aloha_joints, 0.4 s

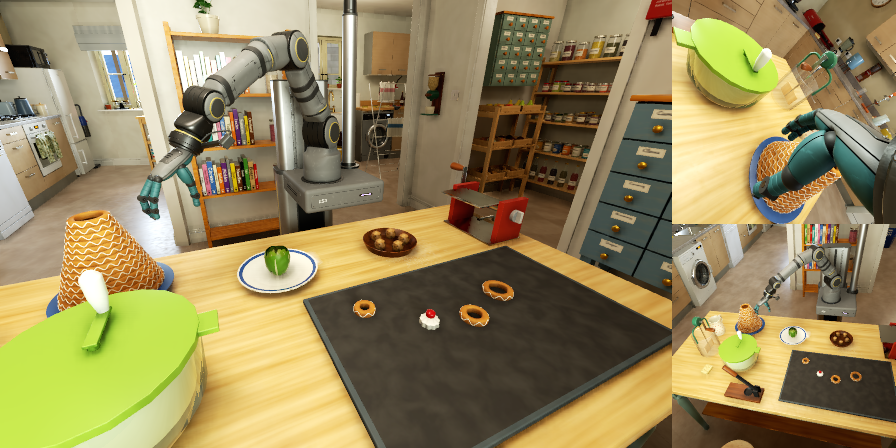R joints 54 26 1 93 -13 25 17, 381 -435 217, 0 0 -100, 49 -87 0, 71, tips 13 -3 104, 18 81 105, 3 81 105. Torso joints 581. Base. Camera 1023 -360 433, -84 36 -41, 39 92 -1
[0.948, 0.451, 0.023, 1.618, -0.220, 0.438, 0.297, 0.89, 0.013, -0.003, 0.104, 0.018, 0.081, 0.105, 0.003, 0.081, 0.105, 0.581, 0.000, 0.000, 0.000]

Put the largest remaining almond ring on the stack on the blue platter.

[0.721, 0.325, -0.007, 1.855, -0.321, 0.342, 0.445, 0.89, 0.013, -0.004, 0.104, 0.018, 0.082, 0.106, 0.003, 0.081, 0.105, 0.581, 0.000, 0.000, 0.000]
